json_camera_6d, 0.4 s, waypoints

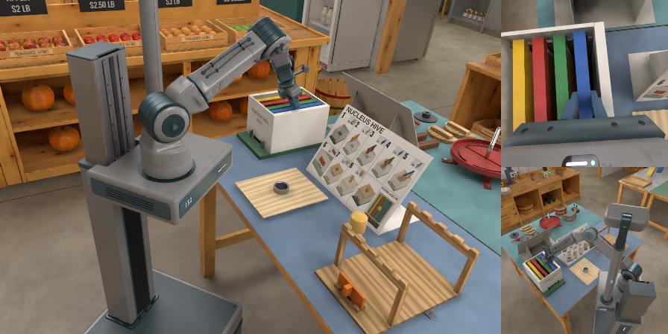R 186 -244 1729, 32 67 67, 45 51 -73, 24. Base. Camera 1668, 5 -84 -54
{"arm": {"position": [0.186, -0.244, 1.729], "rotation": [0.831, -0.538, 0.143, 0.454, 0.507, -0.733], "gripper": 0.024}, "base": [0.000, 0.000, 0.000]}

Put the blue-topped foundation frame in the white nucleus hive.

{"arm": {"position": [0.185, -0.239, 1.732], "rotation": [0.829, -0.543, 0.137, 0.454, 0.509, -0.731], "gripper": 0.000}, "base": [0.000, 0.000, -0.001]}
